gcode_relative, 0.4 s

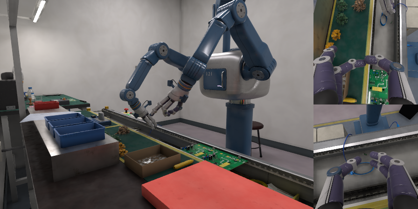R 468 -200 101, -60 11 -79, 16 99 2, 19, tips 0 -19 145, 12 17 146, -12 17 146. L 570 63 223, 10 -56 -82, -99 -4 -10, 29, tips 0 6 126, 12 -74 147, -12 -6 129. Camera 1102 716 394, -58 -80 -15, -81 59 -1

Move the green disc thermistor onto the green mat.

T1 G91 G1 X-0.7 Y-0.2 Z-23.3 A0.0 B0.0 C0.0 S19.1
T2 G91 G1 X0.2 Y-0.4 Z-23.2 A0.0 B0.0 C0.0 S29.0
